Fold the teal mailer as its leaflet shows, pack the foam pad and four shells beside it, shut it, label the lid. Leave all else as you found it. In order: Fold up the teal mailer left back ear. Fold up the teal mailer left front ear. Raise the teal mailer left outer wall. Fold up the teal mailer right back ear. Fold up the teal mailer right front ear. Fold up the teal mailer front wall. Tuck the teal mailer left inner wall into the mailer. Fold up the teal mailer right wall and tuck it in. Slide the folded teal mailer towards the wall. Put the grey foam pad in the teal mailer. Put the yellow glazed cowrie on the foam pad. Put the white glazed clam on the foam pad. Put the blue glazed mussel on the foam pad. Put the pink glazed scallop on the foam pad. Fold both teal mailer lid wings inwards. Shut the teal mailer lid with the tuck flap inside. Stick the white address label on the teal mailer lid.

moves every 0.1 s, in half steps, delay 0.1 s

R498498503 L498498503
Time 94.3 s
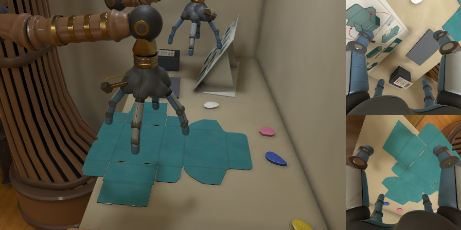C532 R485624436500600500518500598195t500390679i609500679m500609679r391500679e383561457 L527620595500600500481500402195t500610679i610500679m500390679r390500679e436583633

Lt500491504i495500502m500505502r505500502
Lt500455512i483498507m500517507r517499507
Lt500417508i445496512m499555512r555497512
Lt500391488i433495509m499567510r567497509
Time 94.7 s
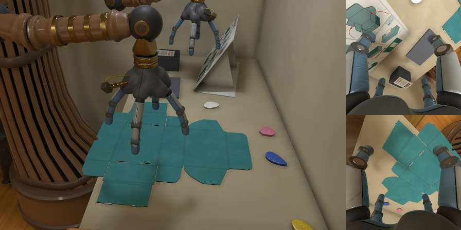C532 R485624436500600500518500598195t500390679i609500679m500609679r391500679e383561457 L527620596500600500481500402166t500584688i601499683m500399683r399500683e436583633

Lt500406472i436496503m499564503r564497503
Lt500444474i463498498m500536499r537499498
Lt500479486i493499500m500511499r507499500
Lt500494495i500500499m500500499r501500499
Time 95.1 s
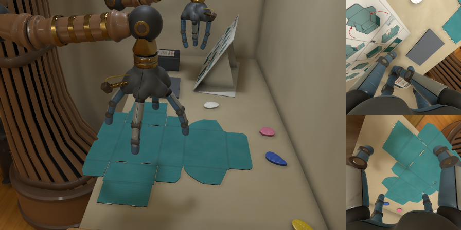C532 R485624436500600500518500598195t500390679i609500679m500609679r391500679e383561457 L527620596500600500481500402000t500478665i534495689m499466690r466497689e436583633

Lt500501501i496502490m500504490r504501490
Lt500509507i492504469m501507469r508503469
Lt500516511i499505449m501501449r500503449
Lt500522514i507504455m501496455r493502455
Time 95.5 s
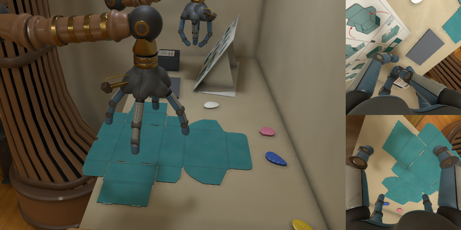C532 R485624436500600500518500598195t500390679i609500679m500609679r391500679e383561457 L527620595500600500481500402000t500477665i525497671m499468676r476498671e436583633

Lt500526516m501506461r490501473
Li505500490m500499487r495501491
Lt500505502i503500496m500497496r497500496
Lm500497498
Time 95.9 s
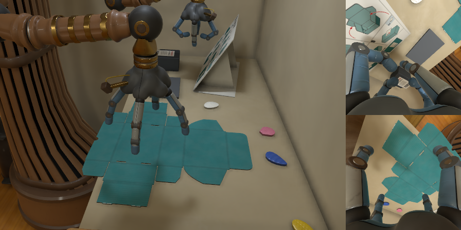C532 R485624436500600500518500598195t500390679i609500679m500609679r391500679e383561457 L527620595500600500481500402012t500499678i533500633m500468635r467500634e436583633

Rt500509504i495500502m500495502r505500502 Lr499500499
Rt500544512i477502509m500477509r523501509
Rt500583508i450504512m499450512r550502512
Rt500609488i439505510m499439510r561503510
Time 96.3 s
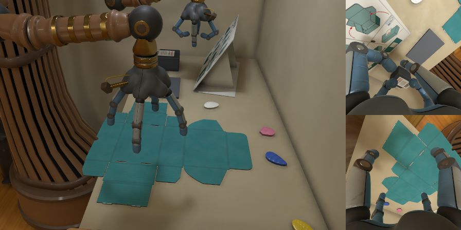C532 R485624436500600500518500598163t500415688i599501684m500598684r402500684e383561457 L527620595500600500481500402015t500500679i534500632m500466632r466500632e436583633

Rt500594472i443504503m499444503r557503503
Rt500556474i466502499r534502499
Rt500521486i488500499m500489499r511501499
Rt500506495i499500499m500498499r502500499
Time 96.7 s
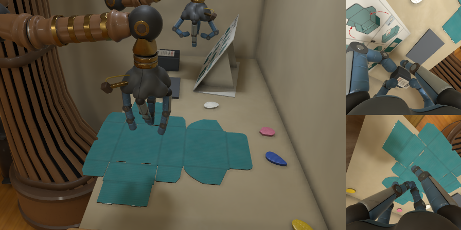C532 R485624436500600500518500598000t500522665i538505690m499538690r462504690e383561457 L527620596500600500481500402015t500500679i534500632m500466632r466500632e436583633

Rt500495504i494498490m500493490r506499490
Rt500491507i491496469m501486468r510497469
Rt500478514i497495448m501495449r503497448
Rt500481512i505496454m501504455r495497454
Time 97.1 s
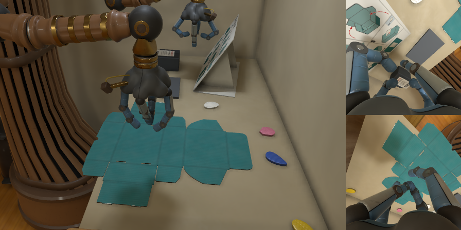C532 R485624436500600500518500598000t500522665i526502671m499531676r475502671e383561457 L527620595500600500481500402015t500500679i534500632m500466632r466500632e436583633

Rt500476515m501496464r491499472
Rt500491504i506500494m500504489r495500490
Rt500496501i503500496m500504496r497500497
Rt500498501m500503496
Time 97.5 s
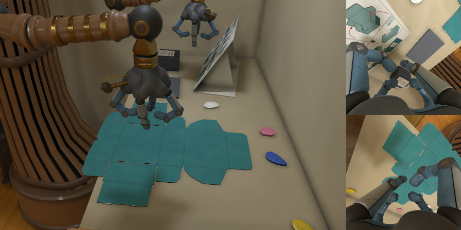C532 R485624436500600500518500598011t500501678i533500635m500532636r467500633e383561457 L527620596500600500481500402015t500500679i534500632m500466632r466500632e436583633

R503490502499508497500i501500497 L499496497501508498500
R513480501500518493500 L502490489504520498500e506492478
R529470501498532487500 L505482473508536498500e510484460
R547462500497546482500 L507478453511552497500e519480460
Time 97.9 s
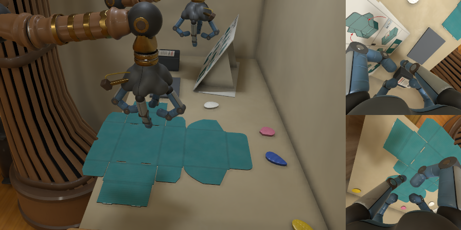C532 R488621436504600500528499596015t500500679i534500632m500534632r466500632e383561458 L528619594501600502471502404015t500500679i534500632m500466632r466500632e436583632

R559458498496554479500 L510478441512558496500
R567458498496554479500 L512480437512560496500
R569458502496554479500 L513480436514560497500
R567460501496554479500 L513480436512560496500
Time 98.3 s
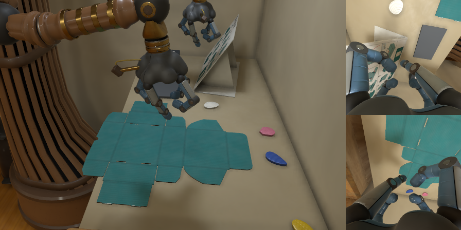C532 R502613435517598494563494577015t500500679i534500632m500534632r466500633e389563461 L530614580506599510433512427015t500500679i534500632m500466632r466500632e440579625

R566464500497554477500 L513480433512560496500
R563466501496556476500 L511480432512560496500
R551476500495548481500 L512480430510560495500
R534490502497536486500e523502512 L512482430510560495500
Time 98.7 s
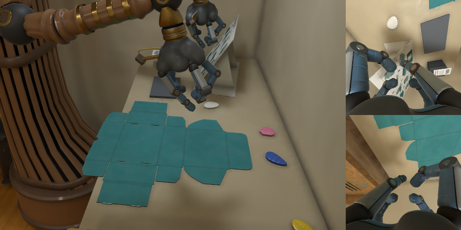C532 R517605434527595483587483545015t500500679i534500632m500534632r466500633e397564465 L534610565515598516408519466015t500500679i534500632m500466632r466500632e446573619

R515498502496522491500e510502506 L511482432512560496500
R503498502 L511482432512560496500
L513482433509560496500
L512484437509560496500
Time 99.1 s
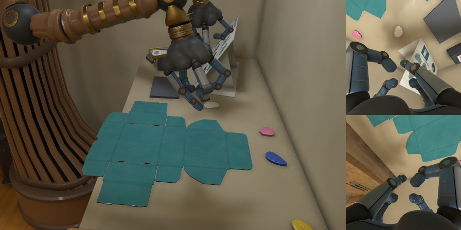C532 R521605433529593477592479533015t500500679i534500632m500534632r466500633e400565467 L538607549525595516404523513015t500500679i534500632m500466632r466500632e451567613

L512486442510558495500
L511490443510558495500
L508494456509552496500
L504498474507540497500
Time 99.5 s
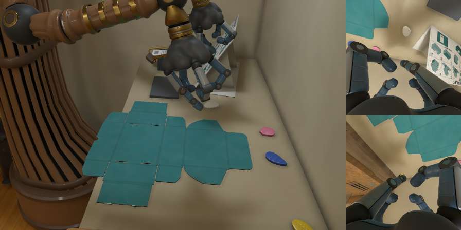C532 R521605433529593477592479534015t500500679i534500632m500534632r466500633e400565467 L541605535534593512420522556015t500500679i534500632m500466632r466500632e454562609

L501502491503524499500
L498500499500510500500
hold
hold
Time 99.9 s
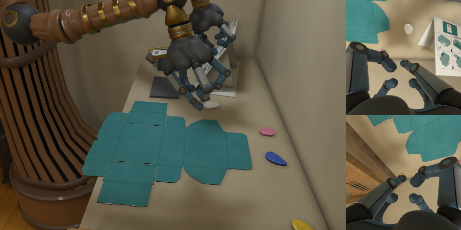C532 R521605434529593477592479534015t500500679i534500632m500534632r466500633e400565467 L541605533536593509430521568015t500500679i534500632m500466632r466500632e455561609

hold
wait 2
R497494505 L497496505
hold
hold
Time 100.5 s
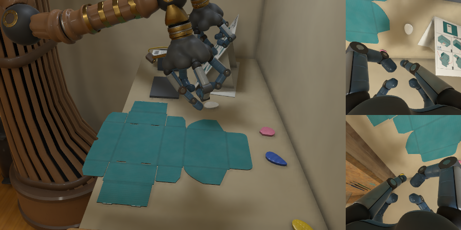C532 R521604434530593477592479534015t500500679i534500632m500534632r466500633e400565467 L541605533536593509430521568015t500500679i534500632m500466632r466500632e455562609

R496498502
L498498503
hold
B499499500
B498498501
B496497502
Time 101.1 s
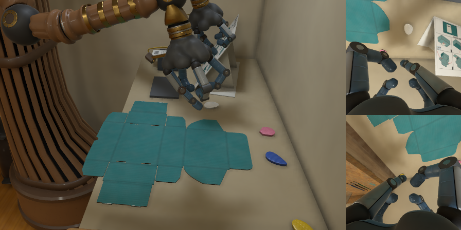C532 R520605434529593477592479534015t500500679i534500632m500534632r466500633e399565467 L541605533536593509430521568015t500500679i534500632m500466632r466500632e455562609

B495496502
B494495503
B493494503
B492494503
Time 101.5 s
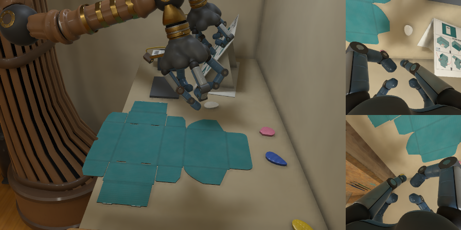C532 R519605433530593478592479534015t500500679i534500632m500534632r466500633e398565466 L539605533536593509429521567015t500500679i534500632m500466632r466500632e453562609

B492494503
B493494503
L498498503 B494494503
B495495503
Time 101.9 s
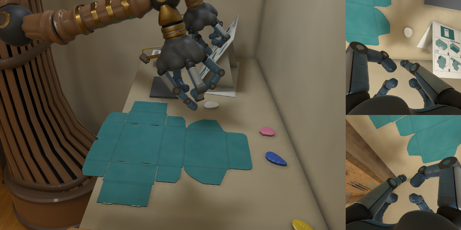C532 R517604433530593478591479535015t500500679i534500632m500534632r466500633e395565464 L536605532536593509429521567015t500500679i534500632m500466632r466500632e449562608

B495496502
hold
B498499501
hold
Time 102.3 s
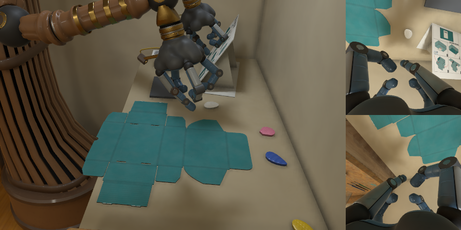C532 R515605432530593478591479536015t500500679i534500632m500534632r466500633e394565463 L534605532536593510428521566015t500500679i534500632m500466632r466500632e446562607

hold
hold
hold
hold
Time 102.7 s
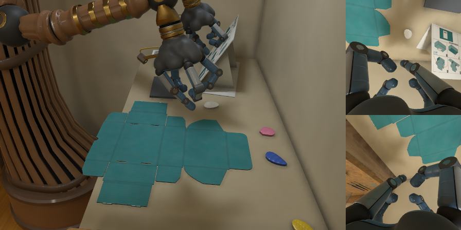C532 R516605433530593478591479536015t500500679i534500632m500534632r466500633e394565463 L534605533536593510428521566015t500500679i534500632m500466632r466500632e446562607

hold
hold
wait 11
R495498504500498500500
R484496504498484503500
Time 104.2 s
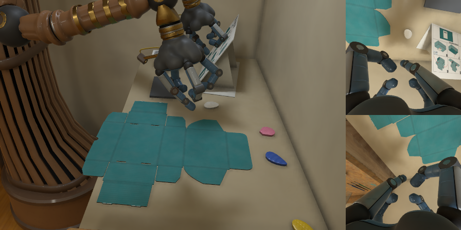C532 R515605433530593478591479536015t500500679i534500632m500534632r466500633e394565463 L534605532536593510428521566015t500500679i534500632m500466632r466500632e446562607

R468496506496464507500
R448496508493444508500
R434498512493428512500
R430496511492422514500e444488469
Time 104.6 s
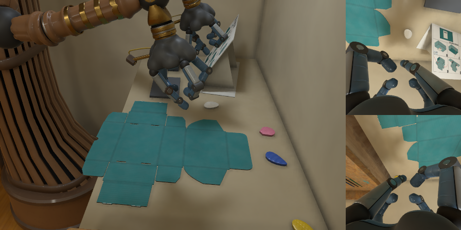C532 R509604434531593483580484558015t500500679i534500632m500534632r466500633e387566462 L534605532536593510428521566015t500500679i534500632m500466632r466500632e446562607

R430496511492420514500e447480463
R430498511492420514500
R430498511493420515500
R430496511492420516500
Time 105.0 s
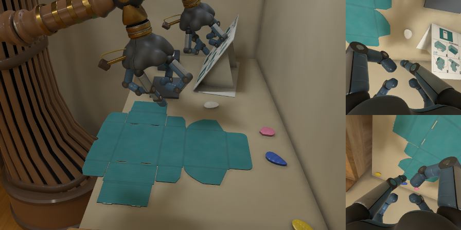C532 R494604436529595494533496594015t500500679i534500632m500534632r466500633e374565456 L534605532536593510428521566015t500500679i534500632m500466632r466500632e446562607

R430496511492420516500
R432496513492418516500
R432496513493418515500e468456460
R432498513493420515500
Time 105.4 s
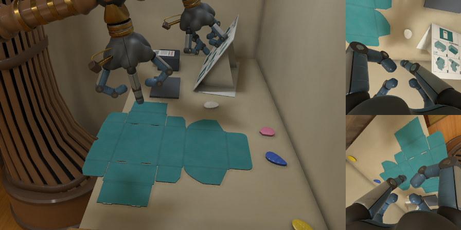C532 R479604439519598502473504596015t500500679i534500632m500534632r466500633e364559449 L534605532536593510428521566015t500500679i534500632m500466632r466500632e446562607

R430498511491422515500
R431496514491420515500
R433494514493422515500e475448464
R446496512494438513500e479432457
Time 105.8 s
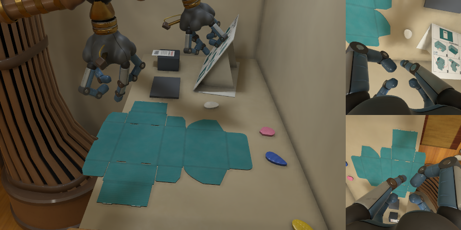C532 R464604441507600502422504563015t500500679i534500632m500534632r466500633e355550442 L534605532536593510428521566015t500500679i534500632m500466632r466500632e446562607

R461498507497456510500e489436461
R479498504499476506500
hold
R498496503
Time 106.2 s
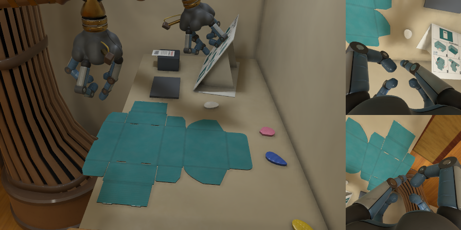C532 R455604443500600500405500532015t500500679i534500632m500534632r466500633e350539435 L534605532536593510428521566015t500500679i534500632m500466632r466500632e446562607

hold
R499498502499500497500
R502498501495500490500
R503500502491500480500
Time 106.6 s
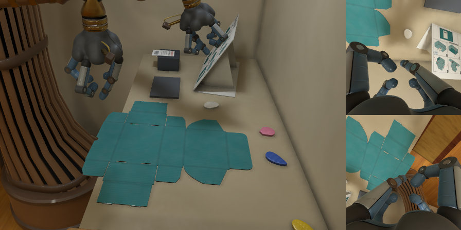C532 R455604443500600500405500531015t500500679i534500632m500534632r466500633e350539435 L534605532536593510428521566015t500500679i534500632m500466632r466500632e446562607

R505500503489500475500
R506500501488500477500
R503498502492500486500
R501498503497500493500
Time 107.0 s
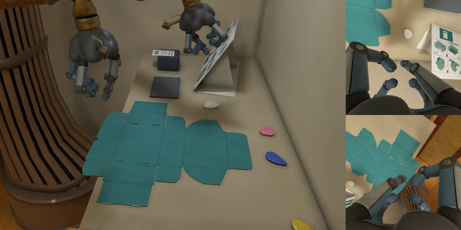C532 R457604442516598493406518531015t500500679i534500632m500534632r466500633e342542438 L534605532536593510428521566015t500500679i534500632m500466632r466500632e446562607

hold
hold
R500500507504516498500 L492502514
R502504515506534494500 L485506528500502500500
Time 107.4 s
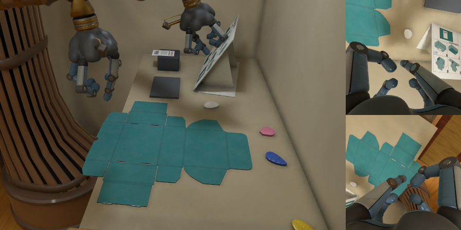C532 R458605442519598491407521530015t500500679i534500632m500534632r466500633e340543439 L534605532536593510428521566015t500500679i534500632m500466632r466500632e446562607

R510508530511550490500 L479512543
R516514543514564488500 L475516553500502500500
R520518547514570488500 L473518556500502500500
R524518549514570488500e523582570 L473518556500502500500
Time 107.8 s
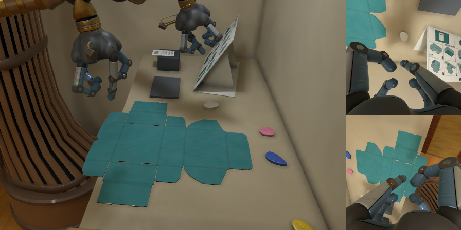C532 R460607447522597492426522563015t500500679i534500632m500534632r466500633e341554446 L530607540536593509429521567015t500500679i534500632m500466632r466500632e442569614

R525520552515570486500 L471520555500502500500
R525520555514572485500 L471520555500502500500
R525520555513572487500 L473518556
R525520555514570488500 L473518556502502501500
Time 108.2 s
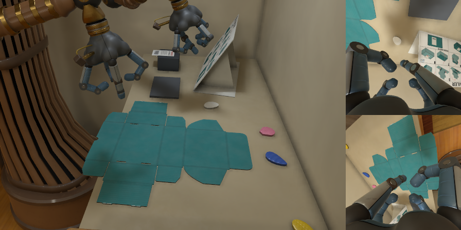C532 R466611458528596490472518594015t500500679i534500632m500534632r466500633e346572463 L524612552536593507430522568015t500500679i534500632m500466632r466500632e434578623

R525522555514570488500e537564602 L473520556
R525522555514572488500e536562611 L471520555501502498500
R524522554514572488500e538554612 L473518556501502498500
R524522554513570487500e538544612 L471518555
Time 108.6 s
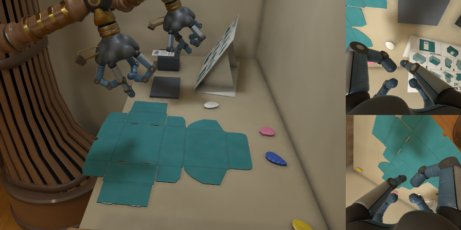C532 R472616469530594486527505596015t500500679i534500632m500534632r466500633e353586486 L519616564537593507432522570015t500500679i534500632m500466632r466500632e424584631

R524520554513568487500 L472520553502502501500
R523520551513568487500e530520570 L475522553
R522522548513570489500e522504518 L475522553500502500500
R521524543514568488500e518496490 L474522550
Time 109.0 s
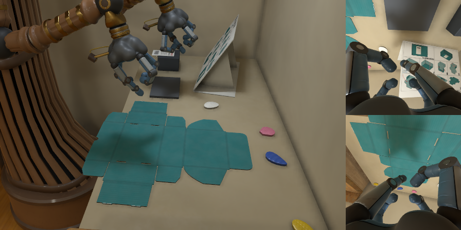C532 R478621480531593480572490569015t500500679i534500632m500534632r466500633e359593507 L513621576537593507433521571015t500500679i534500632m500466632r466500632e414590637

R514520532512556488500e511496481 L478520540500502500500
R506514520508542491500e509496477 L484518530
R503508511505522496500e507496485 L491510515
R500502504e503498495
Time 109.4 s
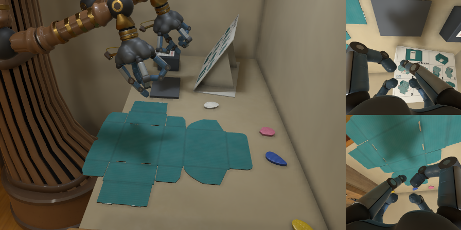C532 R481626487529593476593479531015t500500679i534500632m500534632r466500633e362593504 L509626584537593505434522572015t500500679i534500632m500466632r466500632e404593642

R497498501501500498500e501498498
hold
R496498502500500500500
hold
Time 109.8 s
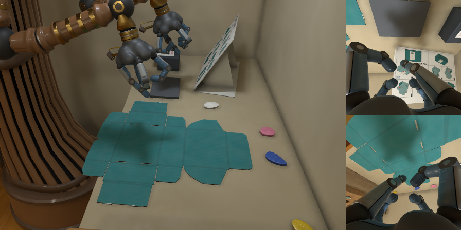C532 R481626487529593476594478528015t500500679i534500632m500534632r466500633e362592503 L508626585537593506434522572015t500500679i534500632m500466632r466500632e404593642

B501494502
B504482505
B508468509
B510458512
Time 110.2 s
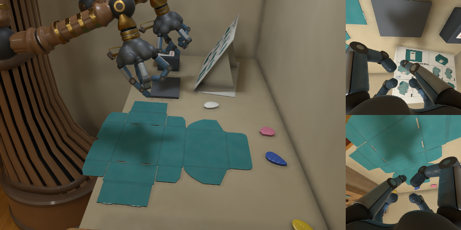C532 R483625485529593475593479529015t500500679i534500632m500534632r466500633e363592499 L509626583537593506433522571015t500500679i534500632m500466632r466500632e404593639

B512452514
B512451514
B511454513
B509461511
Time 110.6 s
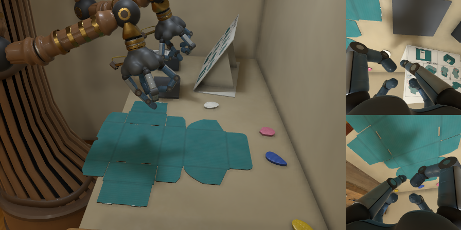C532 R489627467529593477592479532015t500500679i534500632m500534632r466500633e368592480 L511626566536593508430521568015t500500679i534500632m500466632r466500632e404593620

B507472509
B503486505
B500494502
B498489503
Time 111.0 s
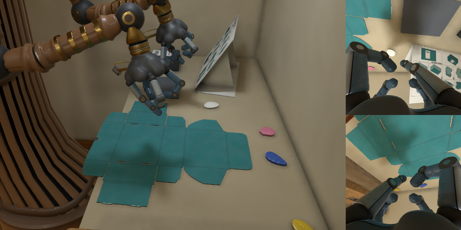C532 R493627460530593478591479534015t500500679i534500632m500534632r466500633e372592467 L512626559536593509429521567015t500500679i534500632m500466632r466500632e404593609

B497477507
B495466511
B494456514
B493449516
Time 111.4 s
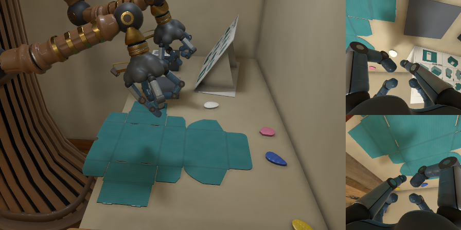C532 R492626454531593478591479537015t500500679i534500632m500534632r466500633e372592459 L510626554536593509427522565015t500500679i534500632m500466632r466500632e401593601

B493446517
B493446517
L499500506 B493449517
B494454515
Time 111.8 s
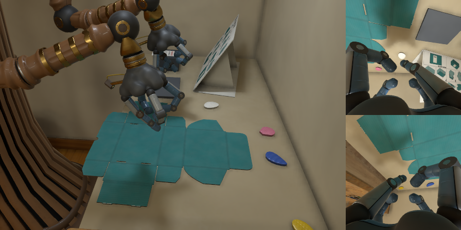C532 R493626437532593480588478541015t500500679i534500632m500534632r466500633e372592437 L505626537535593512424522561015t500500679i534500632m500466632r466500632e394593581

B495460513
B496468510
B497479506
B498491503
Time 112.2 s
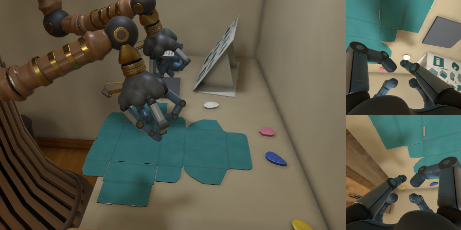C532 R494626426532593482587478545015t500500679i534500632m500534632r466500633e373592421 L502626527535593513422521558015t500500679i534500632m500466632r466500632e389593565

hold
hold
hold
hold
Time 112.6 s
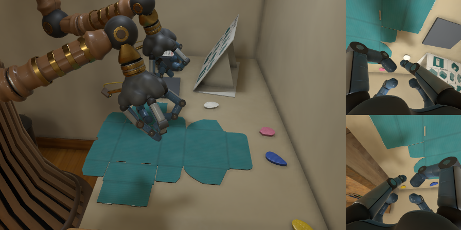C532 R493626427533593481587479545015t500500679i534500632m500534632r466500633e373592419 L501626528535593513421522558015t500500679i534500632m500466632r466500632e388593563

hold
hold
hold
hold
